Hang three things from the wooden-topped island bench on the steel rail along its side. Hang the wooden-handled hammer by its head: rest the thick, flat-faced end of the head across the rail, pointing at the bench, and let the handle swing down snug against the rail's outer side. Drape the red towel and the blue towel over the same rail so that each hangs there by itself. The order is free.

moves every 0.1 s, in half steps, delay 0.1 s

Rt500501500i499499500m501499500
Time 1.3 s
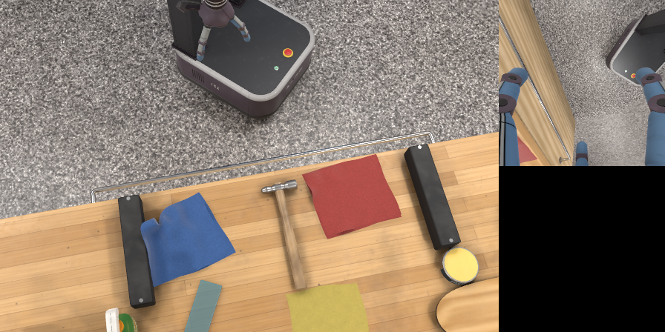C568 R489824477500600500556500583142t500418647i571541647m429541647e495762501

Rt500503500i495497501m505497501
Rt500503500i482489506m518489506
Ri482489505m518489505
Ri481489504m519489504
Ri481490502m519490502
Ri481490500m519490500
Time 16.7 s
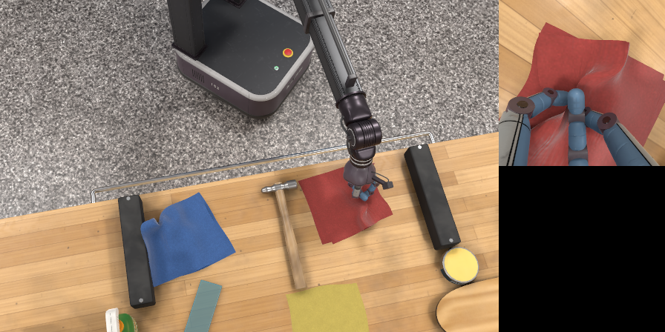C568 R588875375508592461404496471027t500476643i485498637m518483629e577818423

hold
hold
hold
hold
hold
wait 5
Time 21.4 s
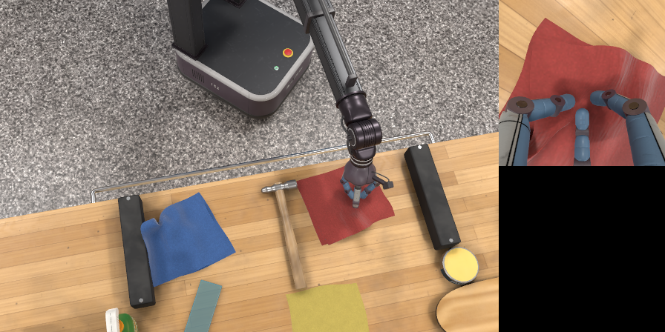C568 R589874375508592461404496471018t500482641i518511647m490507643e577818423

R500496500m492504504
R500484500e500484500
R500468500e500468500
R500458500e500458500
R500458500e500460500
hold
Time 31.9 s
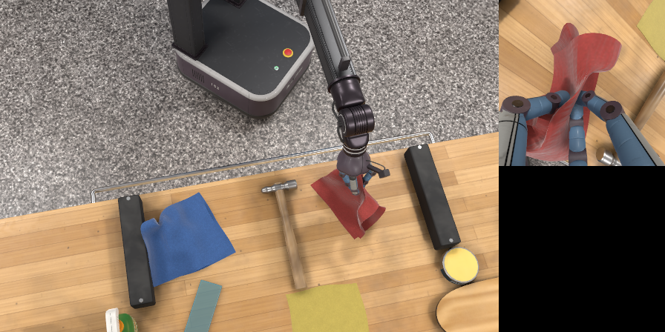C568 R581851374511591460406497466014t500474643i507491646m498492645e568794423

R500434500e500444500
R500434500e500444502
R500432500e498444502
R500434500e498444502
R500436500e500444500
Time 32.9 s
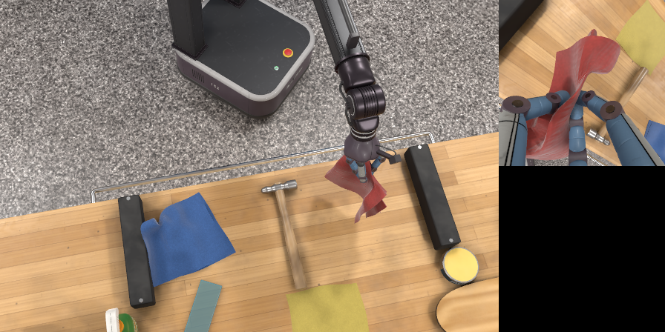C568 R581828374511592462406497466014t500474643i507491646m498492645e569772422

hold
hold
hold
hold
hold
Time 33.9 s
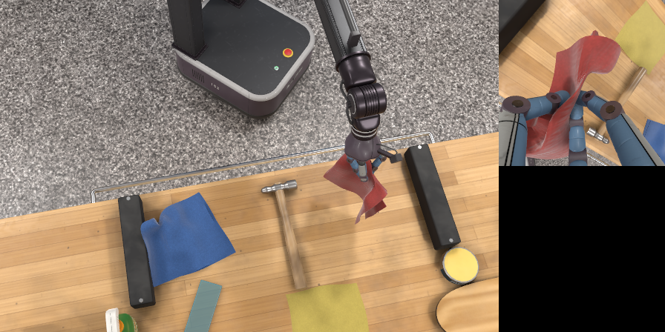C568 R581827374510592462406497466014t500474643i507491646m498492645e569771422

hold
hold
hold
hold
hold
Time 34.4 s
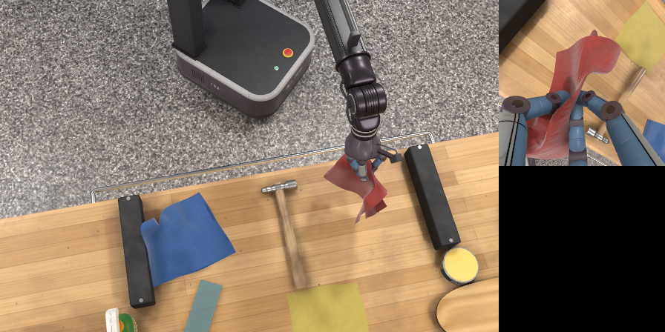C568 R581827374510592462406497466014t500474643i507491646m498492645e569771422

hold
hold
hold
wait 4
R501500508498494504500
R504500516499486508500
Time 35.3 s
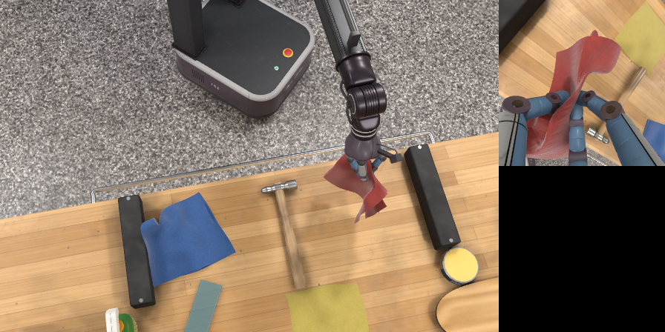C568 R581827375510592462406496465014t500474643i507491646m498492645e569771422

R509500529497478512500
R512500541497470514500
R515500553496462517500
R516500565496454518500i467494477
R519500576496444522500
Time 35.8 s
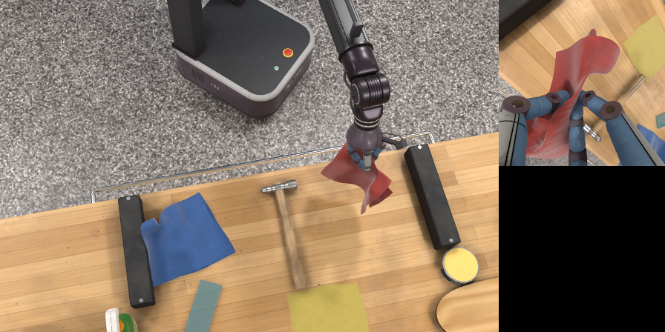C568 R583827383509592462418485445014t500474643i507491646m498492645e571771431

R520502586496438524500
R519502591495434527500
R519500593495432527500
R517500593495430527500
R515502591495432527500
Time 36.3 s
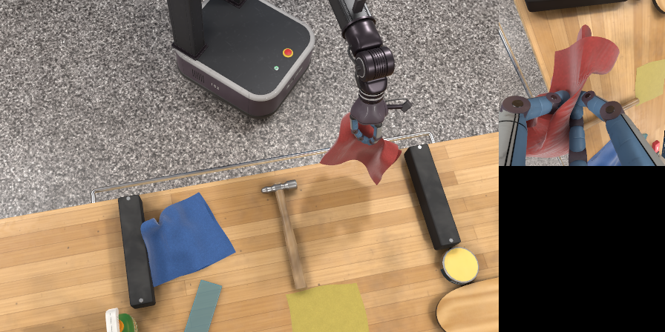C568 R587827401509592463452471417014t500474643i507491646m498492645e574771445

R512502585494438525500
R511500577496444522500
R510500565496452518500
R507500552498460516500
R504502540499470512500m528493479
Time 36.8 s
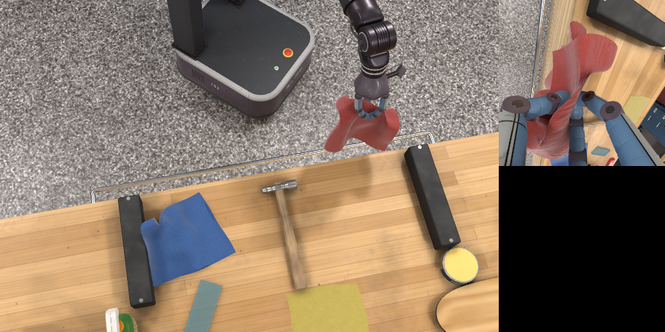C568 R590827419510593463500463407014t500474643i507491646m498492645e576771465

R503502530499478508500
R502502518498486504500
hold
hold
hold
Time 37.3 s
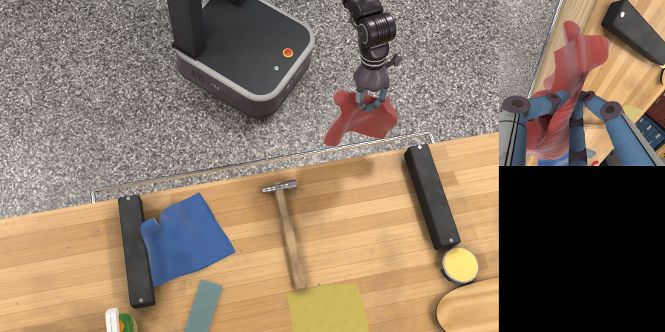C568 R590828423510593464511463408014t500474643i507491646m498492645e576771468

hold
hold
hold
hold
hold
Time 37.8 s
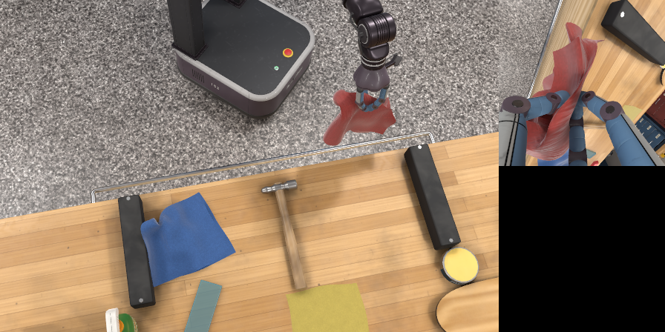C568 R590828422510593464511463408014t500474643i507491646m498492645e576771468

hold
hold
hold
hold
hold
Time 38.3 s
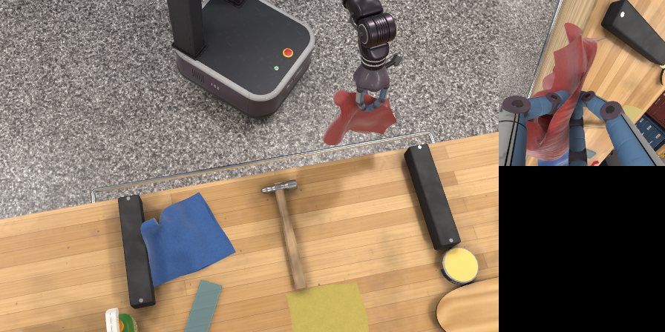C568 R590828422510593464511463408014t500474643i507491646m498492645e576771468

hold
hold
hold
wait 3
R502494496494500499500
R503490490490500497500
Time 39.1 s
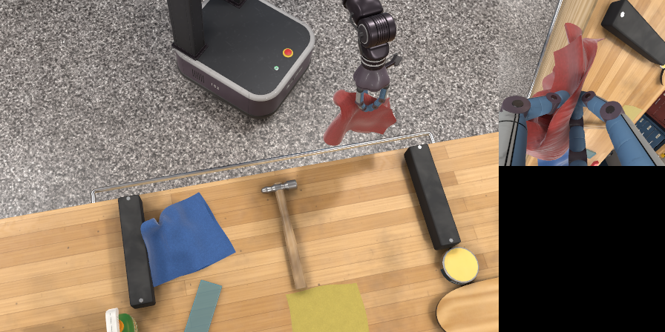C568 R590828422510593464511463408014t500474643i507491646m498492645e576771468

R503486486483500496500
R503484486483500496500
hold
R502494496
hold
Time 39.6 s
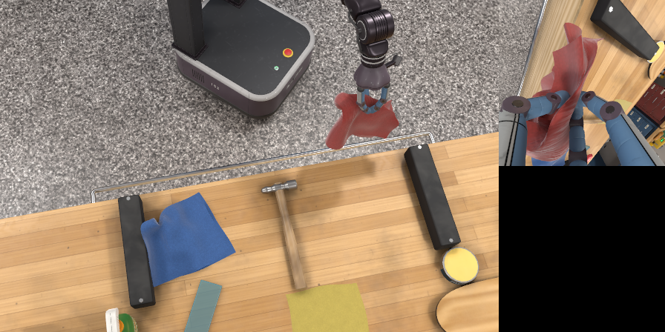C568 R591825420512588455510454412014t500475643i507491646m498492645e575771471

hold
hold
hold
hold
R500500500
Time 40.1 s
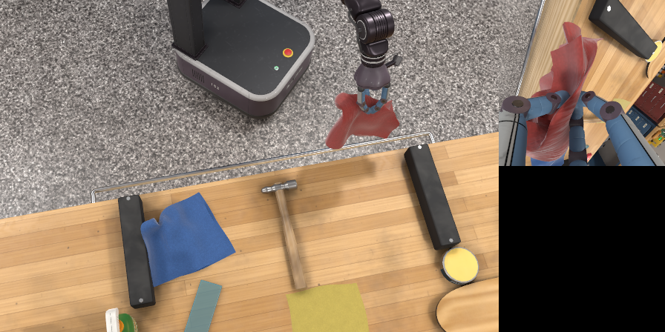C568 R591825420512588455510453412014t500475643i507491646m498492645e575771471

R500506500e500506500
R500516500e500516500
R500528500e500530500
R500542500e500540500
R500552500e502550498
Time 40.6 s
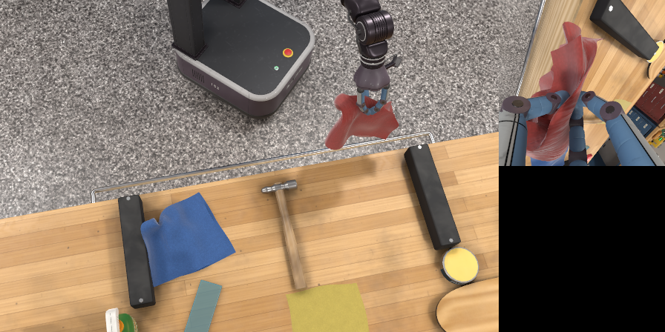C568 R591828420512588455510454412014t500475643i507491646m498492645e575775471

R500564500e502556496
R500570500e503556492
R500570500e503556494
R500566500e502556496
R500566500e502556498
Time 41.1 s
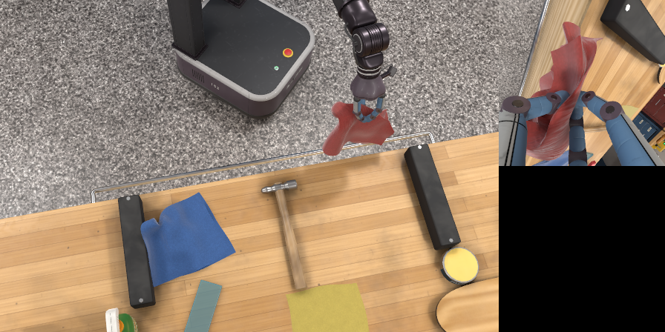C568 R591839420512589456510455411014t500475643i507491646m498492645e575785470

R500564500e500556500
R500564500e500556500
R500564500e500556500
R500564500e500556500
R500568500e502556498
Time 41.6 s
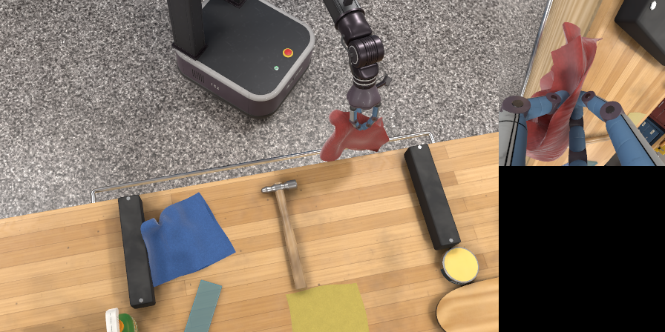C568 R591853420512589456510455411014t500475643i507491646m498492645e575800470

R500566500e502556498
R500564500e502556500
R500564500e500556500
R500564500e500556500
R500566500e502556498
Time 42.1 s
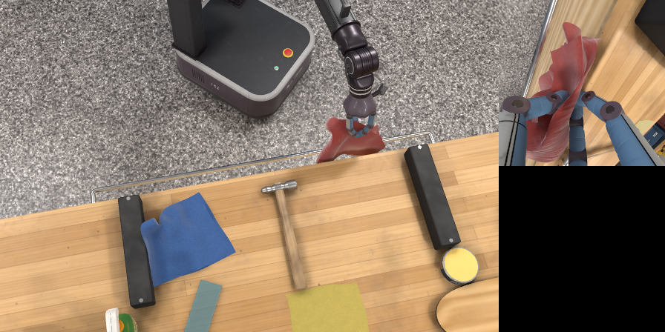C568 R591866420512589456510455411014t500475643i507491646m498492645e575812470

R500566500e502556498
R500564500e502556500
R500562500e500556502
R500556500e498556504
R500546500e499550506
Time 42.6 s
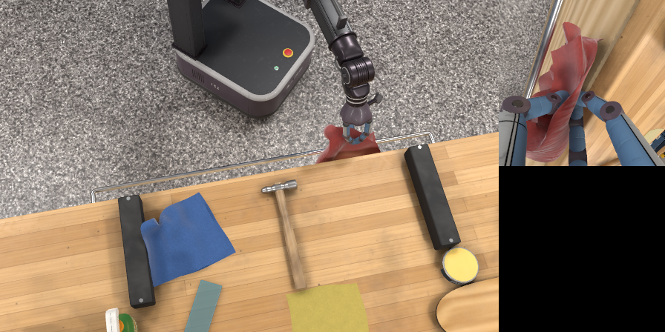C568 R591877420512589456510455411014t500475643i507491646m498492645e575822470

R500532500e499534506
Re500516502
hold
hold
hold
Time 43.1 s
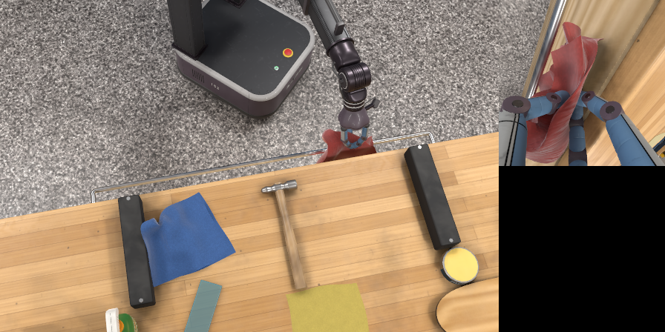C568 R591883420512588455510453412014t500475643i507491646m498492645e575829471

hold
R498502504502500500500
R499504510504500502500
R496508518506500503500
R496510524508500503500
R495510529510500503500
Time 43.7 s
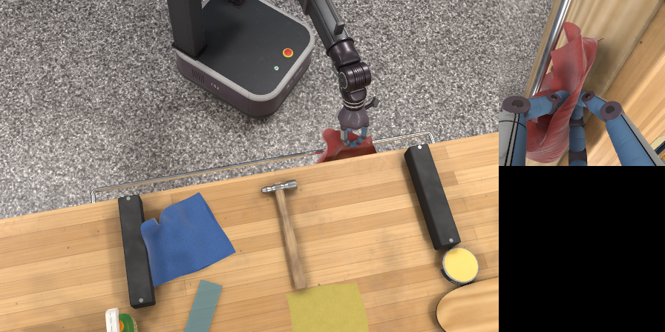C568 R591884422511590457510456411014t500475643i507491646m498492645e575829472

R495510529512500503500
R496508524510500503500
R496506518508500501500
hold
hold
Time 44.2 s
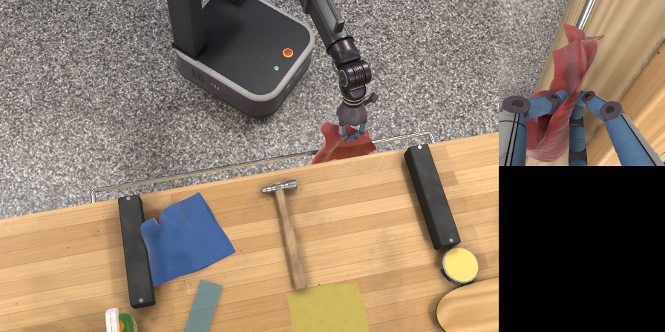C568 R590886427510592463511462408014t500474643i507491646m498492645e575829473

R500500502
hold
hold
hold
hold
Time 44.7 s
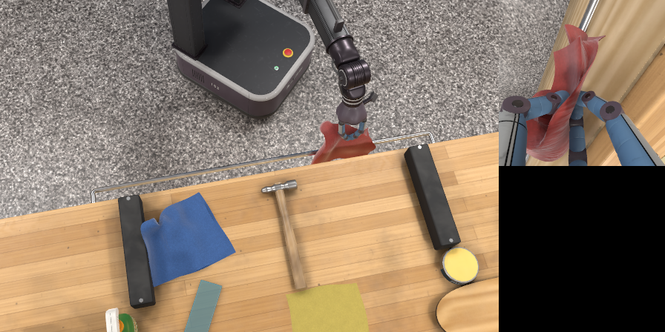C568 R589886427510593464511463408014t500474643i507491646m498492645e575829473

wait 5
R500508500e502508500
R500522500e502522500
R500540500e502538498
R500550500e502550500
R500546500e502546500
R500530500e502532500
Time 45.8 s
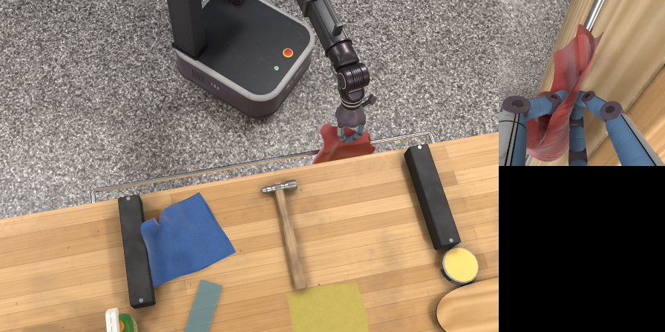C568 R589893427510593464511463408014t500474643i507491646m498492645e575837473

R500514500t500509496
hold
hold
hold
hold
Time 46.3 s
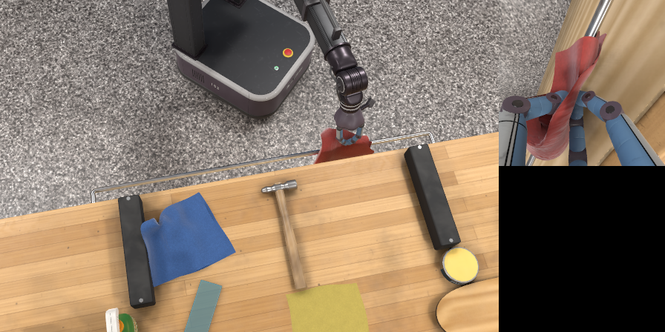C568 R590895427510593464511463408014t500475643i507491646m498492645e575838473

hold
hold
hold
hold
hold
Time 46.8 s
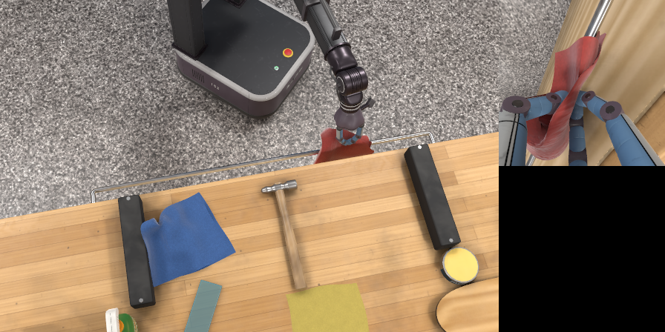C568 R589895427510593464511463408014t500475643i507491646m498492645e575838473

hold
hold
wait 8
R498500504500496500500
R497500510500490500500
R496500518500482498500
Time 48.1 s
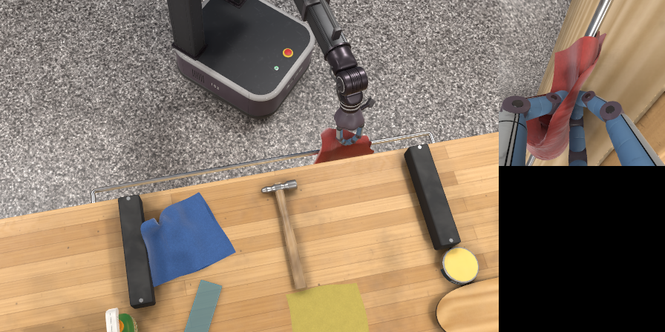C568 R589895428510593464512463408014t500475643i507491646m498492645e574838474

R494500523500476496500
R494498525500472496500
R494498525500472496500
R496498522500476496500
R496498517500482496500
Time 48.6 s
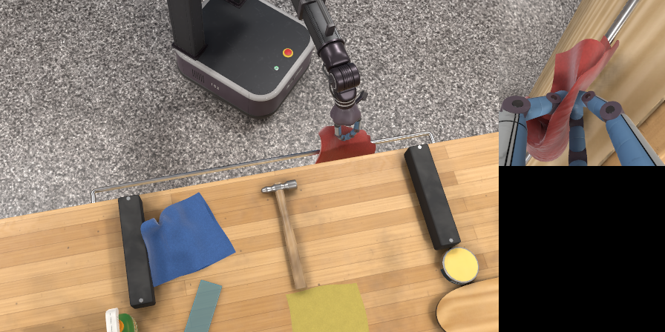C568 R589895433519592466527462412014t500475643i507491646m498492645e569838477

R497500510
R498500504
R500500502500498500500
hold
hold
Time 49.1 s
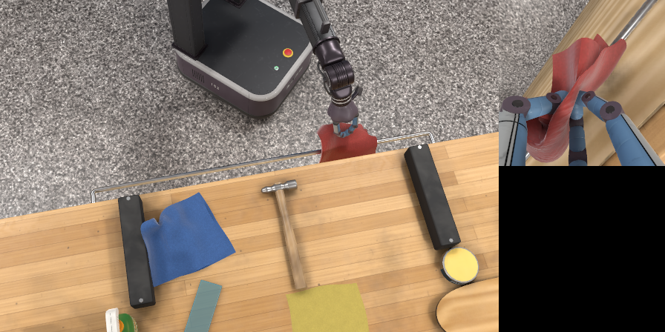C568 R588895434522592467532461414014t500475643i507491646m498492645e567838478

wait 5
R501500494498500504500
R503502490499500508500
R505502487497500508500
R503502490499500508500
R501500494
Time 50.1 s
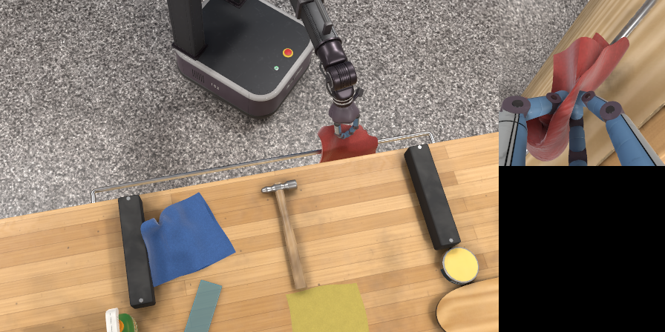C568 R589895433519592466534462414014t500475643i507491646m498492645e569838477

R500500496
hold
hold
hold
R500500500
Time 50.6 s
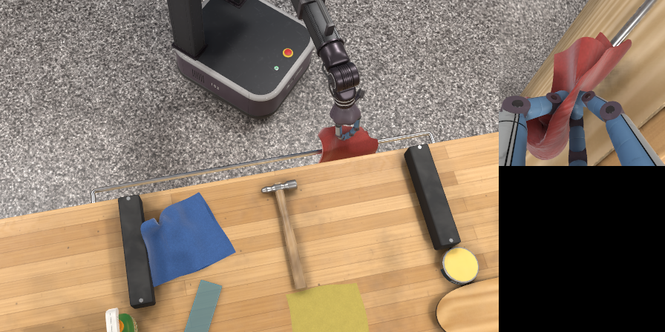C568 R589895432517592466534462414014t500475643i507491646m498492645e570838477

R500508500e500510502
R500522500e500522502
R500534500e500534502
R500534500e500534502
R500522500e500522502
hold
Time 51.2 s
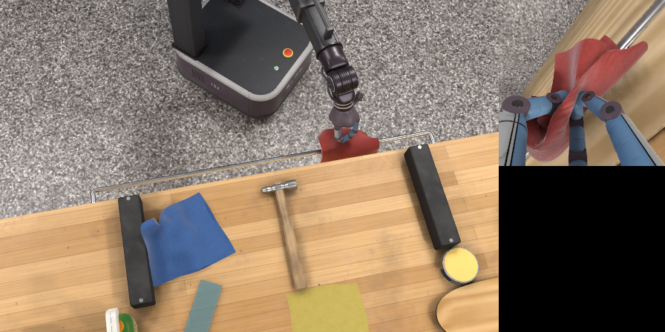C568 R589901432517592466534462414014t500475643i507491646m498492645e570844477

hold
hold
hold
hold
hold
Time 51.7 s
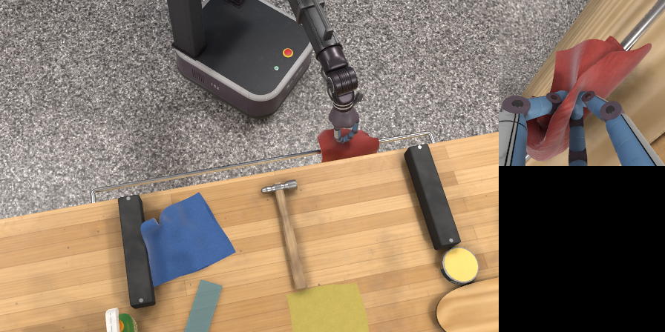C568 R589901432517592466534462414014t500475643i507491646m498492645e570844477

R500502500
R500506500
R500508500
R500510500
R500510500
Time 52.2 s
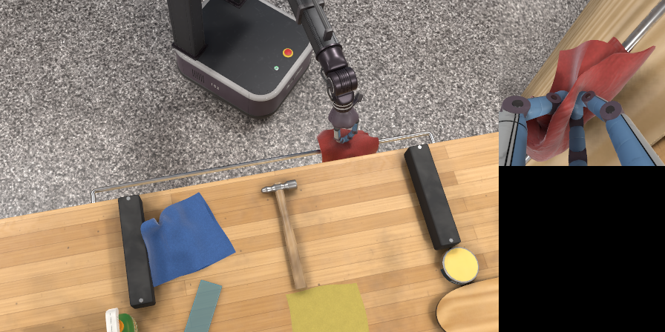C568 R589902432518592466534462414014t500475643i507491646m498492645e570845477

R500512498
R500512498
R502512498
R500498500e500498500
hold
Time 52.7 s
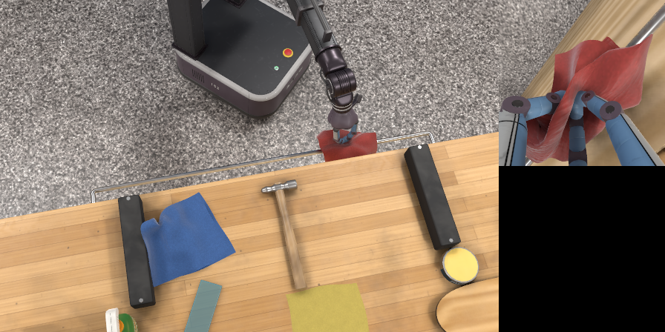C568 R589904433518592466534462414015t500474643i507490646m498492645e570847477

hold
hold
hold
hold
hold
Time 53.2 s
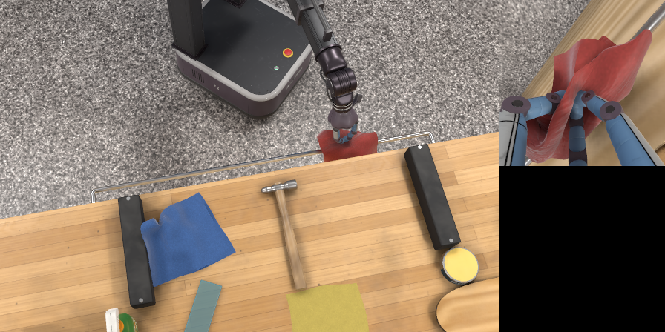C568 R589903433518592466534462414015t500474643i507491646m498492645e570846477

hold
hold
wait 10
R501498494498500500500
R503496490494500499500
R503494486492500499500
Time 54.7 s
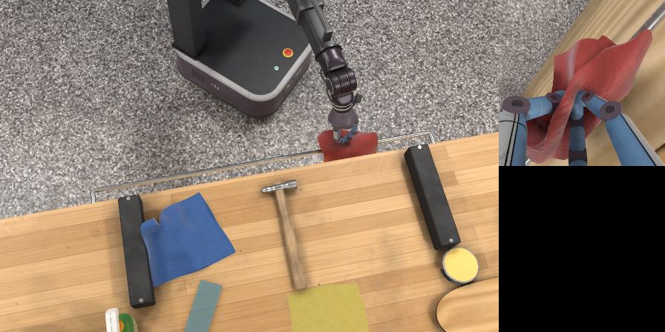C568 R589903432518592466534462414015t500474643i507490646m498492645e570846477

R503494486492502497500
hold
hold
R501500494498500500500
hold
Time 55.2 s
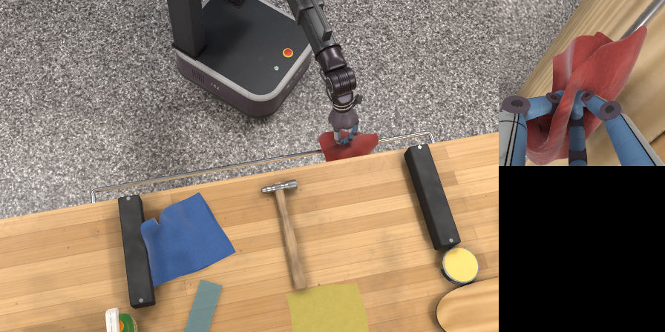C568 R589902431519591462533458416015t500474643i507490646m498492645e570846477

hold
hold
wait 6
Rt500504499
Rt500479504
Rt500481503
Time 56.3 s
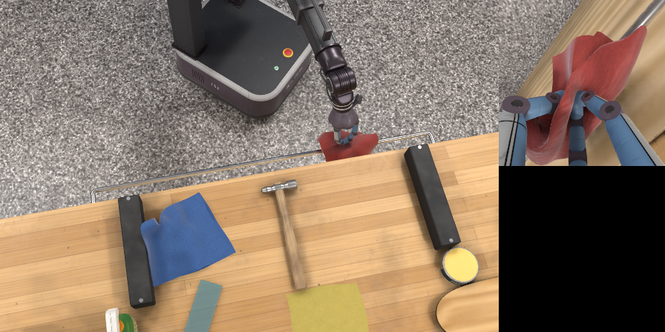C568 R589902431518591462534458416016t500473644i507490646m498492645e570846477

Rt500480502
Rt500480500
Rt500482500
hold
hold
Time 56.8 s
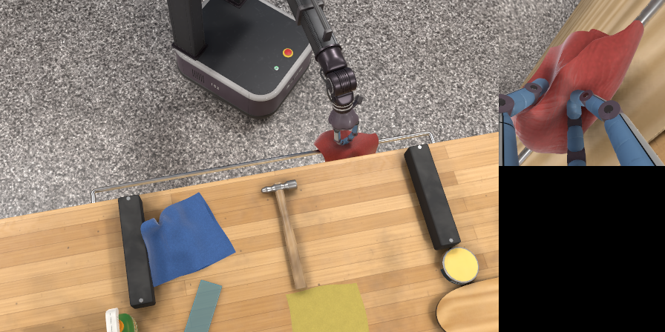C568 R589902430518591462534458416041t500439647i507488645m498489644e570846477

hold
hold
hold
hold
hold
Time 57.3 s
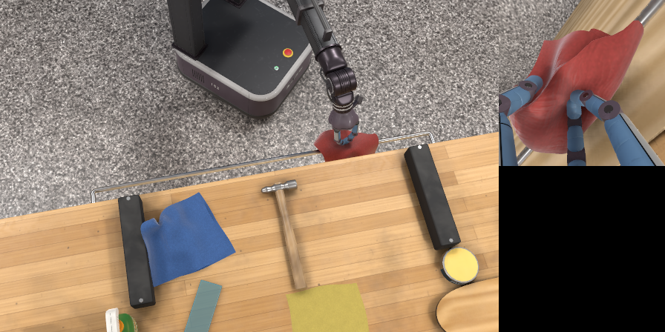C568 R589902430518591462534458416043t500437647i507488645m498489644e570846477

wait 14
R500498500498500500500
R500496500496500498500
R500492502492502497500
R500490502490502497500
R498488502488502497500
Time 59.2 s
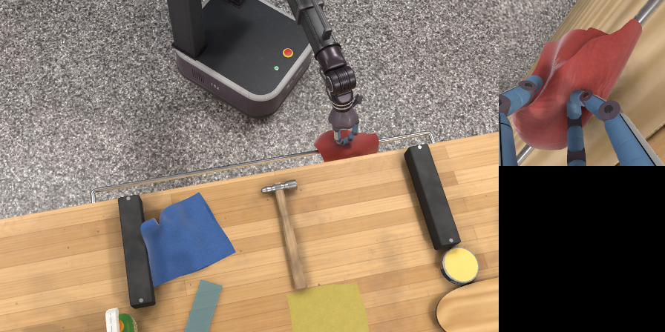C568 R589901430519589458532454417043t500437647i507488645m498489644e569846479

R498488502488500497500
R498488502488500497500
R500490502490500497500
R500492502
hold
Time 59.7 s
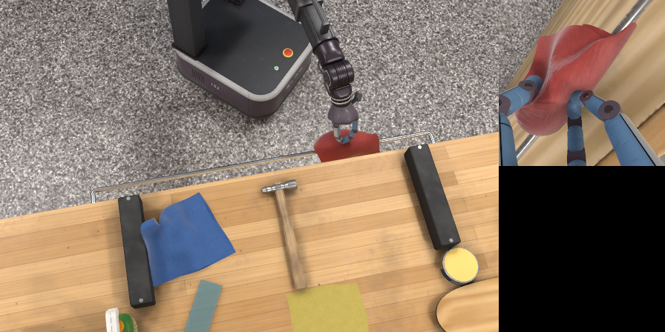C568 R589898430521585452531447421043t500437647i507488645m498489644e568846483

hold
hold
hold
hold
hold
hold
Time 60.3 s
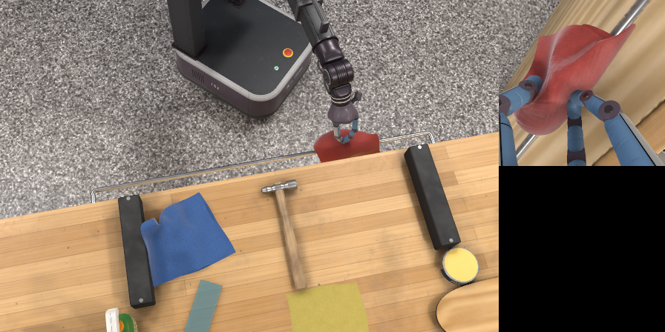C568 R589898430521585451531447421043t500437647i507488645m498489644e568846484

hold
hold
R500496500
R500488500e500488500
R500476500e500476500
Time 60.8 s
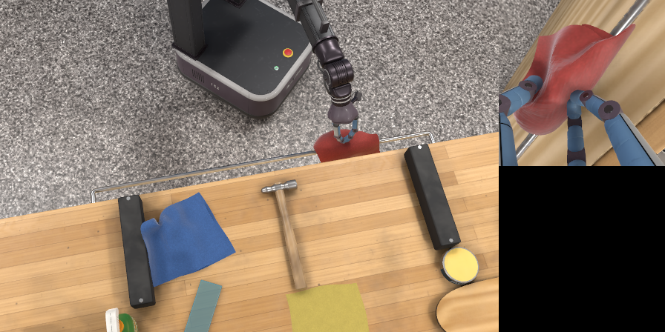C568 R589897430521585451531447421043t500437647i507488645m498489644e568845484

R500462500e500464500
R500450500e500452502
R500438500e498446504
R500506500e507480485
Re502520496
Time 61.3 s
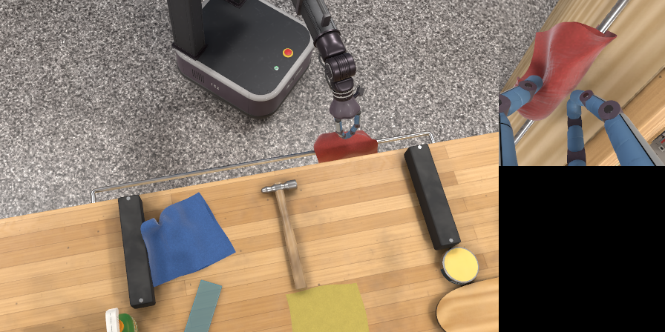C568 R589888431521585451531447421043t500437647i507488645m498489644e568836484

hold
hold
hold
hold
hold
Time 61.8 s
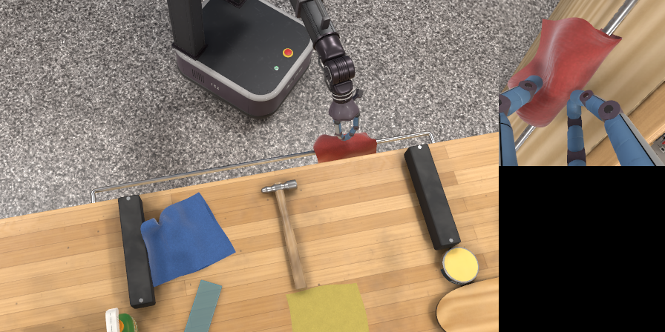C568 R589893430521585451531447421043t500437647i507488645m498489644e568841484

hold
hold
hold
hold
hold
